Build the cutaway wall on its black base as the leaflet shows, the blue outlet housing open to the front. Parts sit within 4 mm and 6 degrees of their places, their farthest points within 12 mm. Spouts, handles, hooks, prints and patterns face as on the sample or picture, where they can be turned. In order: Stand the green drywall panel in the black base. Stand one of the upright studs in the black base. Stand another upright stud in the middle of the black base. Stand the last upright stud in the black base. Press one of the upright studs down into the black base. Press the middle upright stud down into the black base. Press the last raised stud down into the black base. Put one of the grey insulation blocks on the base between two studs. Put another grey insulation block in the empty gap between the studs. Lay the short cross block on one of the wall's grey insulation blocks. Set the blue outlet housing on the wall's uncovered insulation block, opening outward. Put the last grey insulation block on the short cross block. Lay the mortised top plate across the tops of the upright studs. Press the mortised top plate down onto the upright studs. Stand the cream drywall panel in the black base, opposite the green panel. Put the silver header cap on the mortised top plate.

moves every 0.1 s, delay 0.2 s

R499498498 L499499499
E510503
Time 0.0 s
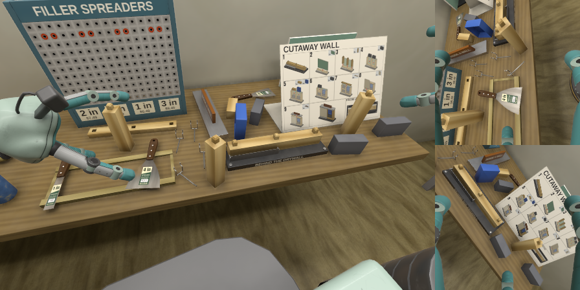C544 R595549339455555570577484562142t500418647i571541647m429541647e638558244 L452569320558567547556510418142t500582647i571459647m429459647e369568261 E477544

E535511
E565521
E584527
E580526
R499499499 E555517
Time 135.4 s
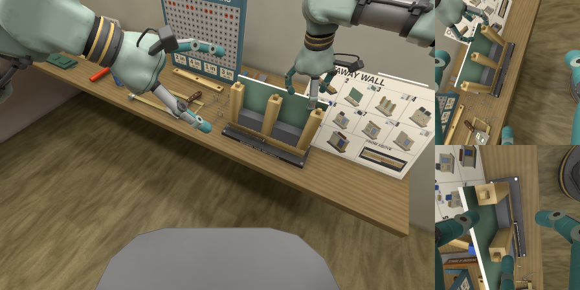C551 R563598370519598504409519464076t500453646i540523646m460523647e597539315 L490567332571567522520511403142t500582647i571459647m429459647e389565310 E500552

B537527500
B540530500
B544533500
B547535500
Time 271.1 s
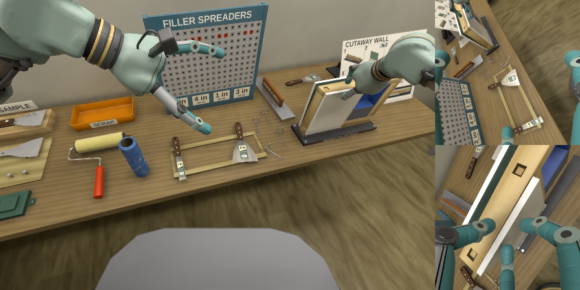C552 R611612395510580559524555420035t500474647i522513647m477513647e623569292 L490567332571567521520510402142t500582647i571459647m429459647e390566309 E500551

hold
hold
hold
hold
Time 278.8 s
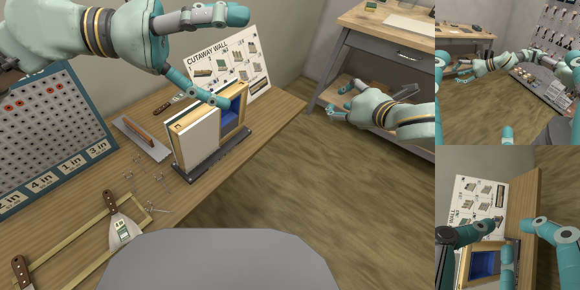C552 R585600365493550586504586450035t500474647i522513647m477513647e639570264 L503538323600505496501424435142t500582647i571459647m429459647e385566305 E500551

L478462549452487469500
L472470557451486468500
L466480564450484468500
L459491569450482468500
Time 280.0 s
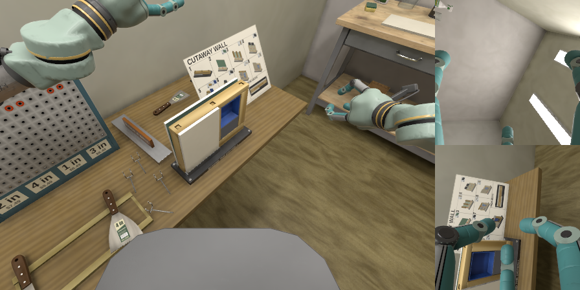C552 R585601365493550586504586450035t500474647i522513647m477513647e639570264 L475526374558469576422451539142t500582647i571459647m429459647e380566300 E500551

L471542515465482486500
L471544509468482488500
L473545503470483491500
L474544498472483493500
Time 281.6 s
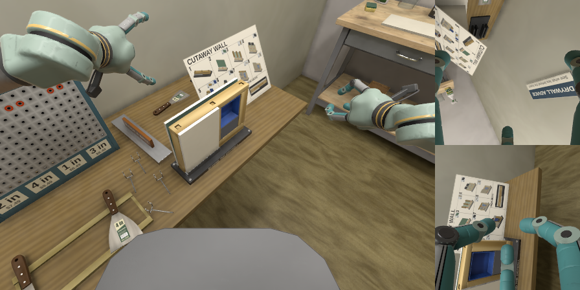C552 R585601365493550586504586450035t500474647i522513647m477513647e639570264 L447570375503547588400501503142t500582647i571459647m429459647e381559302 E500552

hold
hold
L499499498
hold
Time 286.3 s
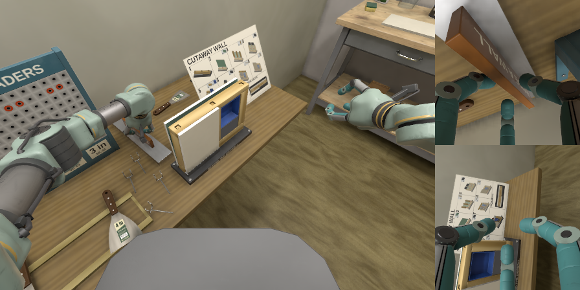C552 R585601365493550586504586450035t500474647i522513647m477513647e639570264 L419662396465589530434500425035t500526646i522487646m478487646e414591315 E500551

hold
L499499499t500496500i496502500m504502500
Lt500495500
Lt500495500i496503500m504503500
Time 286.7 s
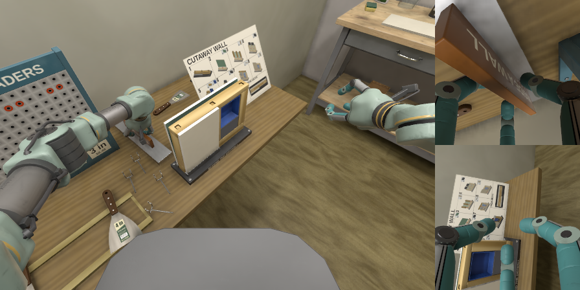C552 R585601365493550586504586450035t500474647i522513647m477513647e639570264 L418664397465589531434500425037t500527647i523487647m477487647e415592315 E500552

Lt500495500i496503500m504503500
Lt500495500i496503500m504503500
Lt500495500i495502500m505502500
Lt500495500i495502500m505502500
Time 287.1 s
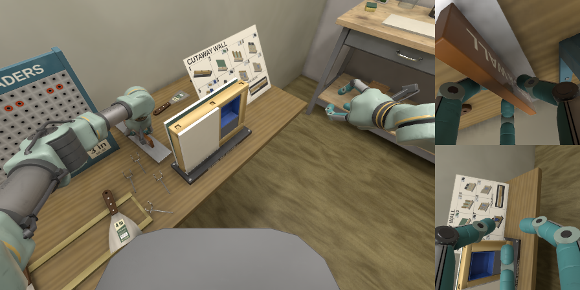C552 R585601365493550586504586450035t500474647i522513647m477513647e639570264 L418664397465589531434500425026t500521647i518490647m481490647e416592315 E500552

Lt500499500i495503500m505503500
Li499501500m505503500
Lm505504499
Lm506504499
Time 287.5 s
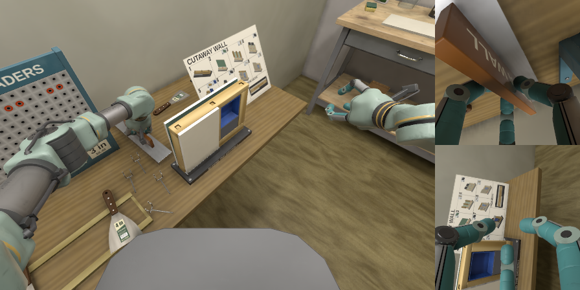C552 R585601365493550586504586450035t500474647i522513647m477513647e639570264 L418664397465589531434500425017t500517647i514491647m486491647e416592315 E500552

Lm506505499
Lt500499499
Lm506505499
Lt500492497i493505496m507506495
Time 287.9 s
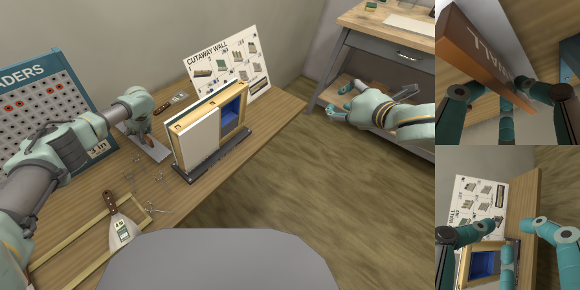C552 R585601365493550586504586450035t500474647i522513647m477513647e639570264 L418664397465589531434500425015t500519647i514492647m491493648e416592315 E500552

Lt500486494i486509492m513510490
Lt500481491i481511488m517513486
Li486510491m514513488
Lm513513489
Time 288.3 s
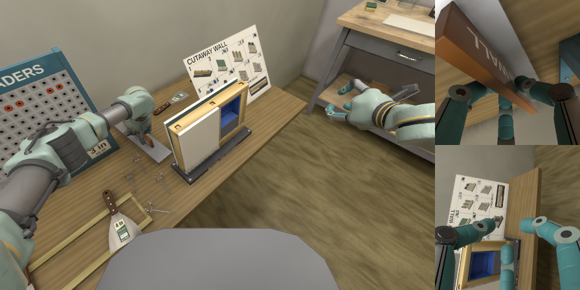C552 R585601365493550586504586450035t500474647i522513647m477513647e639570264 L418664397465589531434500425008t500518647i509494645m496494646e416592315 E500552

Lt500484492i486509491m512513489
hold
hold
L500490498
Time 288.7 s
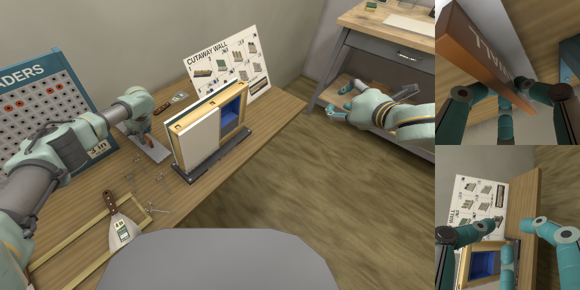C552 R585601365493550586504586450035t500474647i522513647m477513647e639570264 L418664397465589531434500425007t500517647i508494644m496494646e416592315 E500552

L500481498
L501469498500503499500t500483492m512514490
L503462498499506499500
L508456497497512499500m515512488
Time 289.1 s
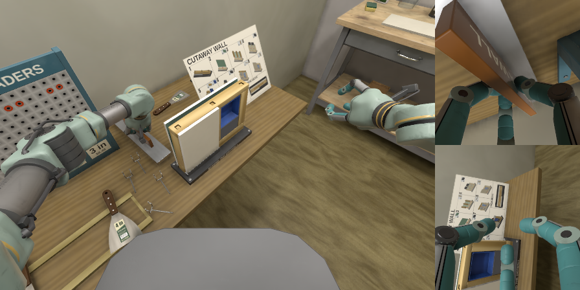C552 R585601365493550586504586450035t500474647i522513647m477513647e639570263 L418662397465589531434500425006t500517647i507494644m496494645e415591315 E500552

L514454496496518498500
L518453495495523498500
L521455494495526499500
L523455493496527500500
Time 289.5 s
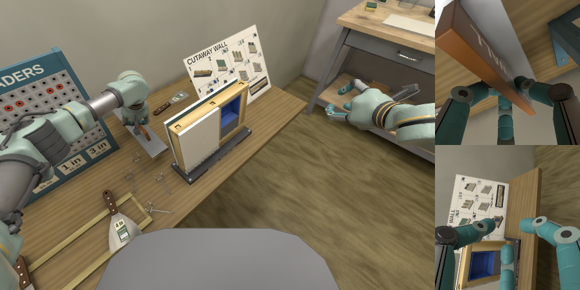C552 R585600365493550586504586450035t500474647i522513647m477513647e639570263 L421649397471590533425499434006t500517647i507494644m496494645e409586315 E500552

L525455492497527500500
L526455491497527499500
L527456489497527499500
L528456488498527499500
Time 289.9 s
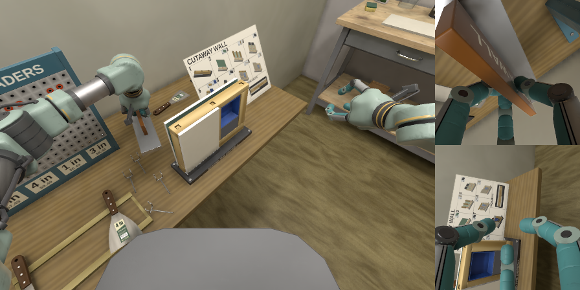C552 R585601365493550586504586450035t500474647i522513647m477513647e639570263 L429636395481591536409498458006t500517647i507494644m496494645e403580314 E500552

L529456487498527499500
L529456487499527500500e496479503
L529457486499527501500
L528458486500527503500
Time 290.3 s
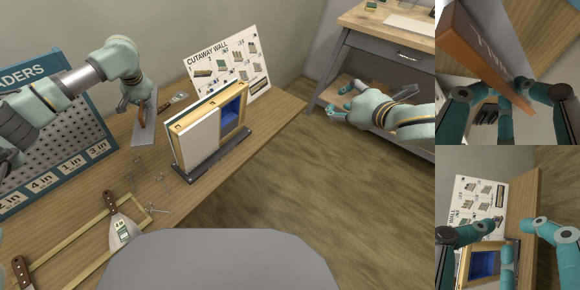C552 R585600365493550586504586450035t500474647i522513647m477513647e639570264 L438623392492592537401498485006t500517647i507494644m496494645e400575314 E500551

L528459486501527504500
L529459487502527504500
L533459489503527503500
L540460491503527500500
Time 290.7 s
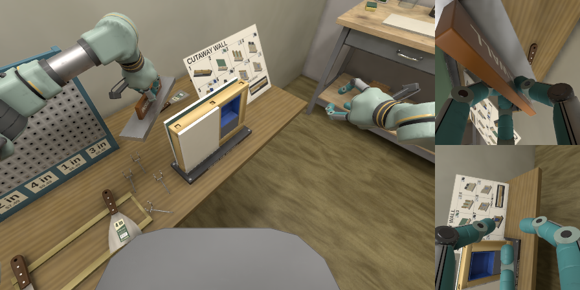C552 R585600365493550586504586450035t500474647i522513647m477513647e639570264 L447610389501592539401495514006t500517647i507494644m496494645e399568315 E500552

L548462493503526497500
L557467494501525494500
L565474494499524491500
L569484494497522489500
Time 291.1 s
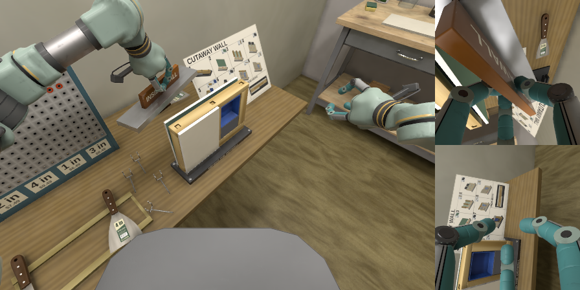C552 R585600365493550586504586450035t500474647i522513647m477513647e639570264 L460598386512591540409494542006t500517647i507494644m496494645e402563317 E500552

L568493494497520489500
L560500495497516490500
L549505496497513492500
L533507497497509494500
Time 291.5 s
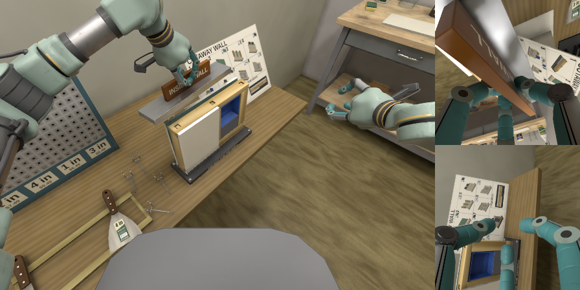C552 R585600365493550586504586450035t500474647i522513647m477513647e639570264 L482594385530590532421504562006t500517647i507494644m496494645e411562321 E500552

L520506498
L510506498
L504505499
hold
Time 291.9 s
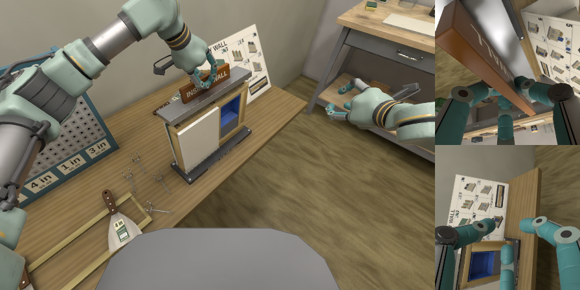C552 R585600365493550586504586450035t500474647i522513647m477513647e639570264 L493596384538589526428511569006t500517647i507494644m496494645e419565324 E500552

L500501499
hold
hold
hold
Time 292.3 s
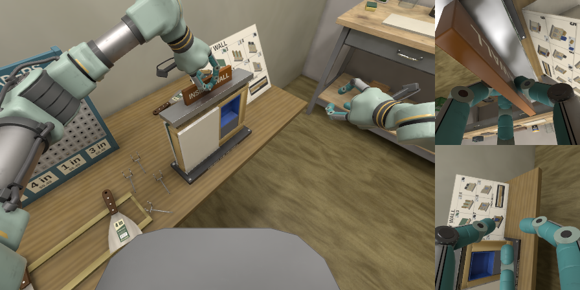C552 R585600365493550586504586450035t500474647i522513647m477513647e639570264 L494598384538589526428511569006t500517647i507494644m496494645e421566324 E500552

L498498498
L497499499500500499500
L495501500500499499500
L494502502499498499500
L494503502499498499500
L494503502499498499500
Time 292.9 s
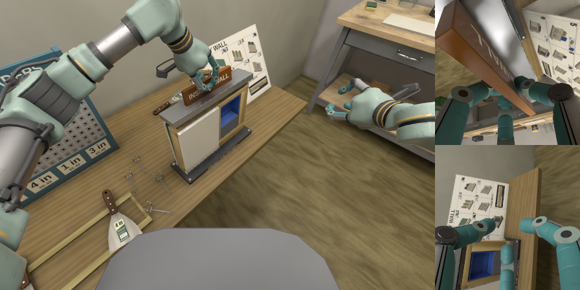C552 R585600365493550586504586450035t500474647i522513647m477513647e639570264 L493598384539588526428511569006t500517647i507494644m496494645e420567324 E500552

L495504501
L496504500
L498505499
L498506499
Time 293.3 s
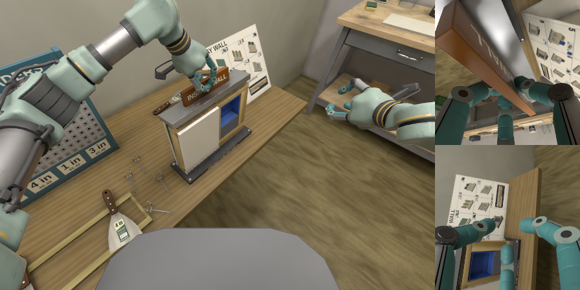C552 R585600365493550586504586450035t500474647i522513647m477513647e639570264 L492600385539588526427513567006t500517647i507494644m496494645e420568323 E500552

L499506498
L501503497
L502500495
L504498494
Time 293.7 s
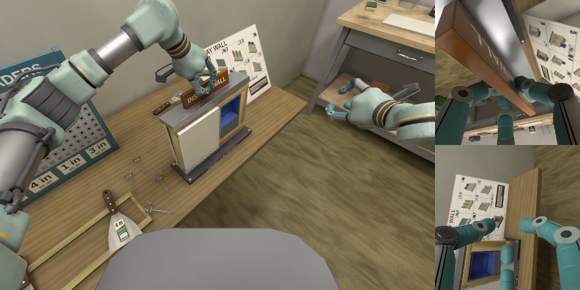C552 R585600365493550586504586450035t500474647i522513647m477513647e639570264 L492602386539588526427513567006t500517647i507494644m496494645e420569323 E500552

L504498493
L504498493
L505498492
L505498492
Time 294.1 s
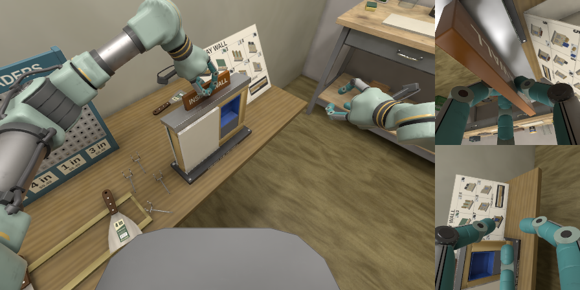C552 R585600365493550586504586450035t500474647i522513647m477513647e639570264 L493603384539588526427513567006t500517647i507494644m496494645e420570323 E500552

L504498493
L502498495
L501498496m514513488
hold
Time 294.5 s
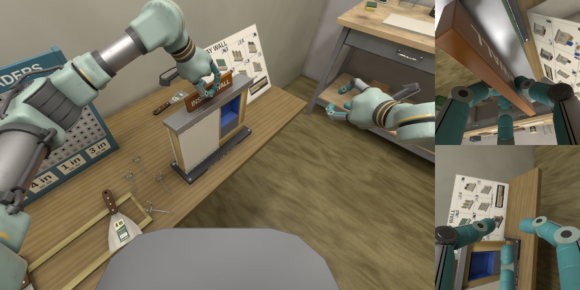C552 R585600365493550586504586450035t500474647i522513647m477513647e639570264 L495603383539588526427513567006t500517647i507494644m496494645e420570323 E500552

hold
hold
hold
L500499497502500502500
L502500496503499503500
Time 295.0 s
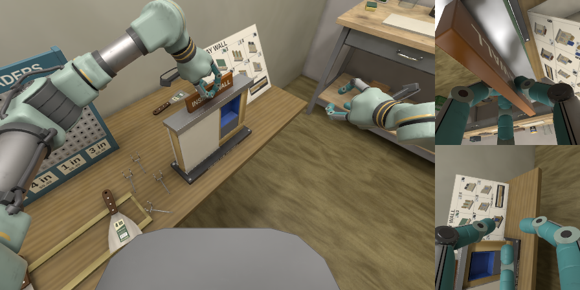C552 R585600365493550586504586450035t500474647i522513647m477513647e639570264 L495603382539588526427513567006t500517647i507494644m496494645e420570323 E500552

L503501496505499505500
L503502496506499506500
L503503496506500506500
L502504495505500506500
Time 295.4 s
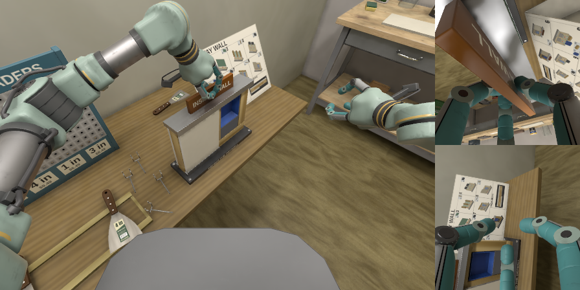C552 R585600365493550586504586450035t500474647i522513647m477513647e639570264 L496603382536589529426508567006t500517647i507494644m496494645e420570323 E500552

L501505496504500504500
L500505497
L499506498502500501500
L499506498
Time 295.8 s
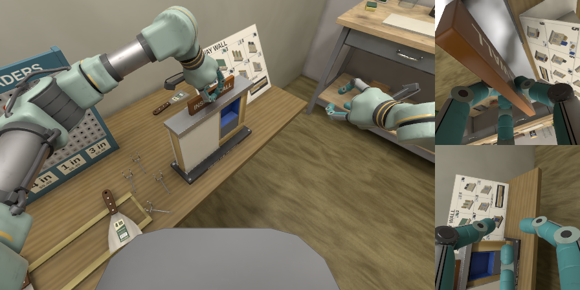C552 R585600365493550586504586450035t500474647i522513647m477513647e639570264 L497605381530589534426500567006t500517647i507494644m496494645e421570324 E500552

L499502498
L499498498
L499497498
L499497499
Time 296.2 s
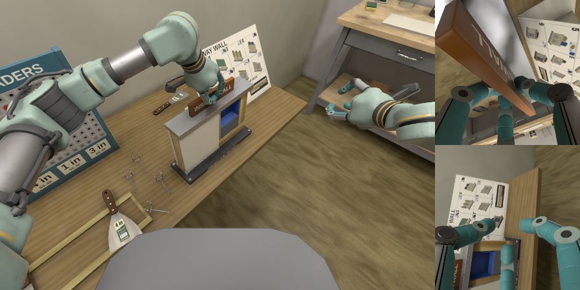C552 R585600365493550586504586450035t500474647i522513647m477513647e639570264 L497607381530589535426498567006t500517647i507494644m496494645e421571324 E500551

hold
hold
hold
hold
hold
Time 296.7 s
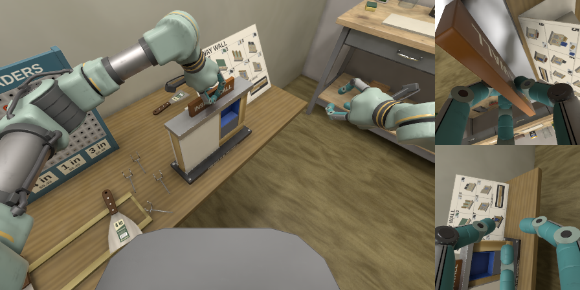C552 R585600365493550586504586450035t500474647i522513647m477513647e639570264 L497606381530589535426498567006t500517647i507494644m496494645e421571323 E500552

L499497498
L498497498
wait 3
Lt500485493i488508492m513511490
Lt500493497i494504497m506506496
Lt500501500i501500500m499500500
Lt500502500i501499500m498499500
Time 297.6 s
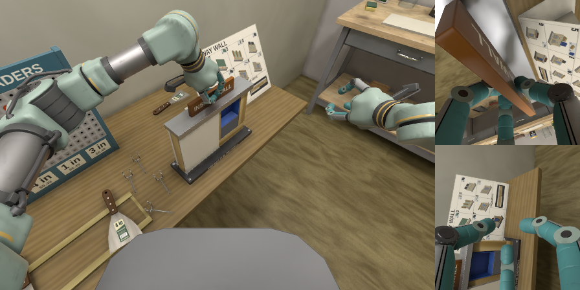C552 R585600365493550586504586450035t500474647i522513647m477513647e639570264 L497606381530589535426498567006t500517647i507494644m496494645e421571323 E500552

Lt500502500i502499500m498499500
Lt500503499i503498499m497498499
L499499499t500507499i508496501m487494500
Lt500506499i509496501m486495500
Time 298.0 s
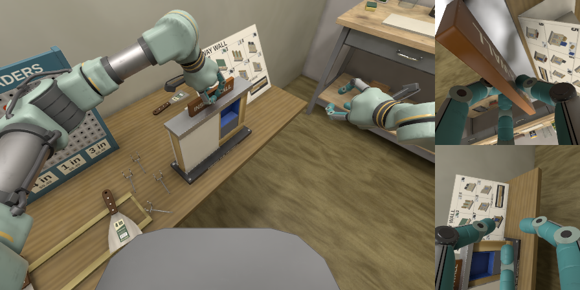C552 R585600365493550586504586450035t500474647i522513647m477513647e639570264 L497606381530589535426498567011t500520648i509493645m494493646e421571324 E500552

Lt500501500i508497502m489496501
Lt500497500m495499501
Lt500499500i505498501m495498501
L499489498t500503500i506497501m495498501
